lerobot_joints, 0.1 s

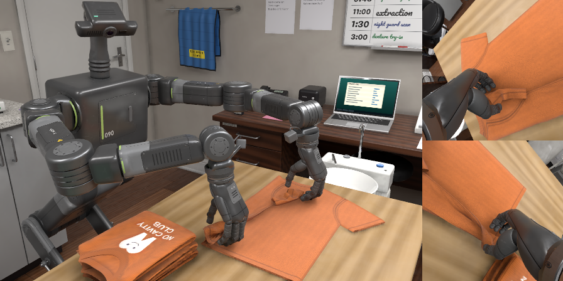R joints 91 26 -79 73 -103 91 -134, 567 -132 36, -48 0 -88, 88 0 -48, 42, tips 15 18 124, 21 75 126, 4 74 125, -12 74 122, -28 75 109. L joints 96 14 -88 40 85 -84 26, 644 153 34, -48 0 -87, -87 0 48, 41, tips 15 -18 124, 21 -75 125, 4 -74 125, -12 -74 122, -28 -76 109. Torso joints 223. Base. Camera 1002 -787 543, -54 77 -34, 82 57 -2
{"right_j1.pos": 91.2, "right_j2.pos": 26.0, "right_j3.pos": -79.2, "right_j4.pos": 73.0, "right_j5.pos": -103.1, "right_j6.pos": 91.2, "right_j7.pos": -134.2, "right_grip.pos": 44, "right_thumb_x.pos": 15.1, "right_thumb_y.pos": 17.9, "right_thumb_z.pos": 124.4, "right_index_x.pos": 20.8, "right_index_y.pos": 74.8, "right_index_z.pos": 125.5, "right_middle_x.pos": 4.2, "right_middle_y.pos": 74.5, "right_middle_z.pos": 125.3, "right_ring_x.pos": -12.5, "right_ring_y.pos": 74.2, "right_ring_z.pos": 121.7, "right_little_x.pos": -28.2, "right_little_y.pos": 74.7, "right_little_z.pos": 109.5, "left_j1.pos": 96.4, "left_j2.pos": 14.1, "left_j3.pos": -87.7, "left_j4.pos": 40.3, "left_j5.pos": 84.8, "left_j6.pos": -84.2, "left_j7.pos": 26.2, "left_grip.pos": 43, "left_thumb_x.pos": 15.2, "left_thumb_y.pos": -18.2, "left_thumb_z.pos": 124.3, "left_index_x.pos": 21.0, "left_index_y.pos": -74.6, "left_index_z.pos": 125.0, "left_middle_x.pos": 4.0, "left_middle_y.pos": -74.2, "left_middle_z.pos": 125.1, "left_ring_x.pos": -12.4, "left_ring_y.pos": -74.0, "left_ring_z.pos": 121.6, "left_little_x.pos": -28.1, "left_little_y.pos": -75.7, "left_little_z.pos": 109.3, "t1.pos": 223.1, "forward.pos": 0.0, "left.pos": 0.0, "turn_left.pos": 0.0}

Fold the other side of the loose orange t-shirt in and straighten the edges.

{"right_j1.pos": 91.2, "right_j2.pos": 27.3, "right_j3.pos": -79.3, "right_j4.pos": 76.2, "right_j5.pos": -105.3, "right_j6.pos": 89.1, "right_j7.pos": -132.3, "right_grip.pos": 43, "right_thumb_x.pos": 15.2, "right_thumb_y.pos": 18.6, "right_thumb_z.pos": 124.3, "right_index_x.pos": 20.0, "right_index_y.pos": 75.5, "right_index_z.pos": 125.4, "right_middle_x.pos": 4.0, "right_middle_y.pos": 74.9, "right_middle_z.pos": 124.6, "right_ring_x.pos": -12.3, "right_ring_y.pos": 75.0, "right_ring_z.pos": 121.1, "right_little_x.pos": -27.6, "right_little_y.pos": 77.4, "right_little_z.pos": 108.9, "left_j1.pos": 97.2, "left_j2.pos": 16.9, "left_j3.pos": -89.6, "left_j4.pos": 46.4, "left_j5.pos": 84.5, "left_j6.pos": -80.9, "left_j7.pos": 29.7, "left_grip.pos": 42, "left_thumb_x.pos": 15.0, "left_thumb_y.pos": -19.3, "left_thumb_z.pos": 124.2, "left_index_x.pos": 21.1, "left_index_y.pos": -74.8, "left_index_z.pos": 125.6, "left_middle_x.pos": 3.8, "left_middle_y.pos": -74.7, "left_middle_z.pos": 125.0, "left_ring_x.pos": -12.2, "left_ring_y.pos": -74.3, "left_ring_z.pos": 121.6, "left_little_x.pos": -27.7, "left_little_y.pos": -77.1, "left_little_z.pos": 108.9, "t1.pos": 222.2, "forward.pos": 0.0, "left.pos": -0.1, "turn_left.pos": 0.0}
